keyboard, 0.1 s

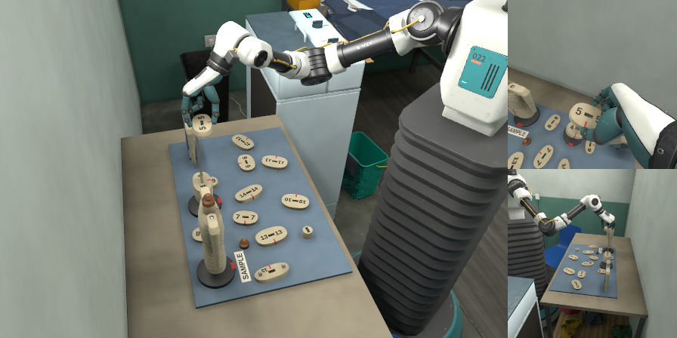R -138 649 887, 6 95 -32, -99 1 -17, 30, tips 15 16 124, 16 77 125, 6 45 63, -10 42 56, -22 42 51. Base. Camera 979, 0 68 73, 100 0 0

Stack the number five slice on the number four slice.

> a4 f7 s1 q1 x15
